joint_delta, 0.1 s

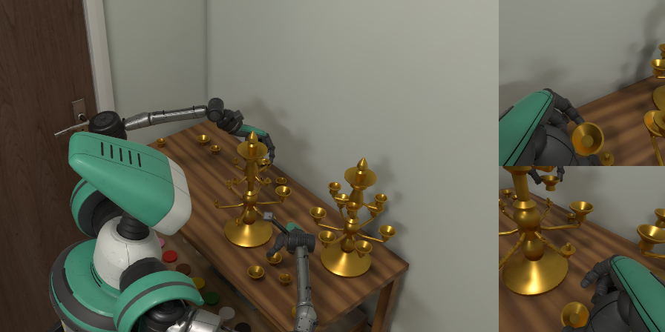R joints 93 44 -79 109 89 -48 36, 497 31 78, -28 42 -87, 80 59 3, 38, tips 15 10 124, 15 83 126, 6 43 74, -10 40 66, -22 38 59. L joints 118 79 -91 104 97 -55 43, 580 285 175, 6 -51 -86, -99 -11 0, 28, tips 14 -17 124, 15 -75 125, 6 -45 63, -10 -42 57, -22 -41 52. Torso joints 157. Base. Camera -166 -1066 1336, 36 71 -61, 90 -44 4

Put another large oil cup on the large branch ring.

R500500500500500500500501t500500500i500499500m500500500r500500500l500500500 L498509501525487507519485t501492499i502507499m500500500r500500500l501501501 B500500500
